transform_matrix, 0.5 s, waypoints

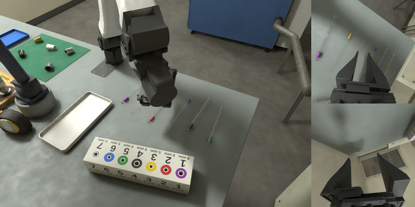R 295 -297 108, 69 7 -72, 6 99 15, 75. L 336 204 66, 6 40 -91, 96 23 17, 26. Camera 548 -215 474, -36 59 -72, 87 50 -2
right matrix: -0.717 0.061 0.694 0.295 0.148 0.987 0.066 -0.297 -0.681 0.150 -0.717 0.108; gripper: 0.075
left matrix: -0.280 0.958 0.064 0.336 0.886 0.233 0.401 0.204 0.369 0.169 -0.914 0.066; gripper: 0.026

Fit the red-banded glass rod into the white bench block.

left matrix: 0.008 0.998 0.065 0.335 0.856 -0.040 0.515 0.192 0.516 0.052 -0.855 0.053
